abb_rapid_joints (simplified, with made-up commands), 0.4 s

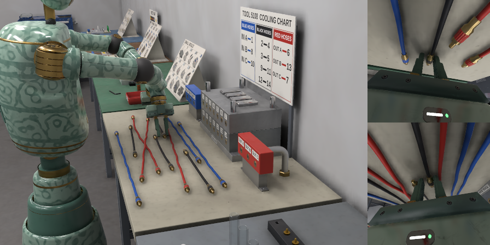R joints 86 -7 -113 66 -134 112 -48, 451 -20 15, 0 -44 -90, 100 -2 1, 24. L joints 87 36 -112 96 -145 105 -57, 462 276 15, 0 42 -91, -100 1 0, 24. Torso joints 356. Base. Camera 128 -1771 656, 22 92 -32, 97 -24 -4
T_ROB_R: MoveAbsJ [85.6,-6.9,-112.7,66.5,-133.9,111.6,-48.4], v10, fine, tool0;
T_ROB_R: g_MoveTo 24.0;
T_ROB_L: MoveAbsJ [87.3,36.4,-111.9,96.0,-145.2,105.1,-57.2], v10, fine, tool0;
T_ROB_L: g_MoveTo 24.1;
Set_torso [356.0];
Set_base [0.0,0.0,0.0];

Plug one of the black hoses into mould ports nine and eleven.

T_ROB_R: MoveAbsJ [85.8,-6.9,-112.7,66.5,-133.8,111.6,-48.5], v10, fine, tool0;
T_ROB_R: g_MoveTo 0.0;
T_ROB_L: MoveAbsJ [87.2,36.2,-111.9,95.9,-145.2,105.0,-57.1], v10, fine, tool0;
T_ROB_L: g_MoveTo 0.1;
